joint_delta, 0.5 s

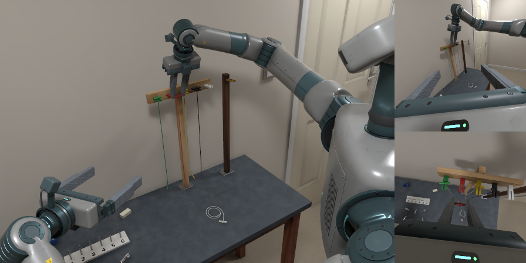R joints 110 60 -87 99 -99 105 80, 633 -478 563, 27 -26 -93, -71 -71 0, 34. L joints 54 25 -25 89 -64 79 -48, 638 45 548, -12 -98 -16, -99 12 1, 128. Torso joints 871. Camera 257 592 1003, 24 -85 -48, -97 -25 -5

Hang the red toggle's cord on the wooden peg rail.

R488490496426477474438467 L500500500501500500500500
